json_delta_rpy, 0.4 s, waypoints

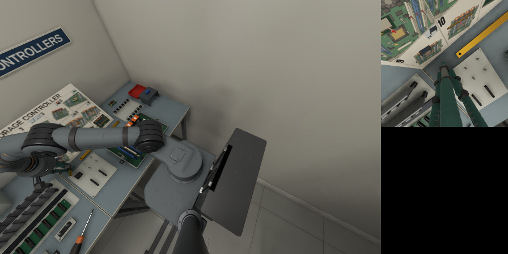R 647 298 31, 17 -9 -98, 6 -99 10, 24. Base. Camera -26 111 751, 25 -44 -86, -87 -49 0

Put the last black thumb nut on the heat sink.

{"arm": {"position": {"x": -76.0, "y": -37.7, "z": 9.8}, "rotation": {"roll": -3.7, "pitch": -6.0, "yaw": -10.5}, "grip": 0.15}, "base": {"forward": 0.0, "left": -0.1, "turn_left": 0.0}}
